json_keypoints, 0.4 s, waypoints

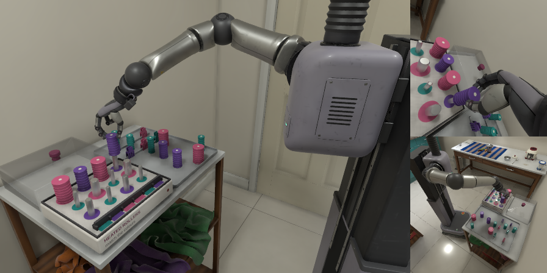R 607 -77 171, -1 0 -100, 99 13 -1, 27, tips 13 20 104, 20 59 105, 5 59 105, -8 36 46. Base. Camera 200 563 521, 17 -88 -45, -98 -19 1
{"arm": {"points": [608.0, -76.8, 290.9, 584.1, -80.3, 171.0, 630.3, -74.2, 170.7], "thumb": [13.0, 19.7, 104.2], "index": [20.3, 59.1, 105.0], "middle": [5.3, 58.6, 105.2], "ring": [-8.3, 35.8, 46.4]}, "base": [0.0, 0.0, 0.000]}

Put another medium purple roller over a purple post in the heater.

{"arm": {"points": [609.6, -74.6, 289.0, 593.8, -79.0, 169.0, 625.3, -74.8, 169.0], "thumb": [14.4, 35.2, 99.9], "index": [19.0, 50.6, 103.2], "middle": [5.2, 50.2, 102.8], "ring": [-8.2, 35.4, 46.7]}, "base": [0.9, 0.3, 0.000]}
